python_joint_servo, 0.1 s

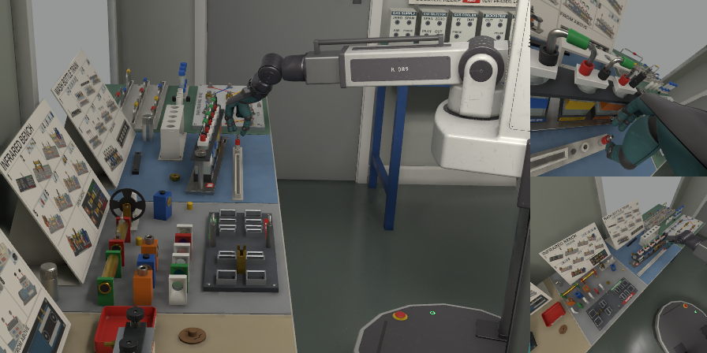R joints -1 82 75 -22 -51 38, 704 -28 67, 0 0 -100, 88 -47 0, 27, tips 15 27 122, 24 69 123, 7 69 123, -9 31 78, -18 32 70. Torso joints 640. Base. Camera 61 2127 849, 23 -90 -38, -96 -26 3
arm.servo_j([-0.018, 1.440, 0.075, -0.382, -0.898, 0.662])
arm.gripper.move(0.027)
arm.move_thumb(0.015, 0.027, 0.122)
arm.move_index(0.024, 0.069, 0.123)
arm.move_middle(0.007, 0.069, 0.123)
arm.move_ring(-0.009, 0.031, 0.078)
arm.move_little(-0.018, 0.032, 0.070)
torso.move(0.640)
base.move(0.000, 0.000, 0.000)

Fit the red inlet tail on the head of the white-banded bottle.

arm.servo_j([-0.018, 1.401, 0.078, -0.394, -0.863, 0.681])
arm.move_thumb(0.015, 0.026, 0.122)
arm.move_ring(-0.008, 0.031, 0.077)
arm.move_little(-0.018, 0.033, 0.070)
